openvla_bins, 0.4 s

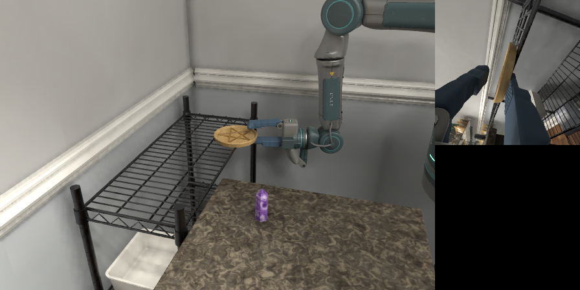R 102 -22 1209, -100 -1 9, 3 90 44, 36. Camera 526, -3 -89 -45

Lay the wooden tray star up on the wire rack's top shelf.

139 130 128 128 130 124 102
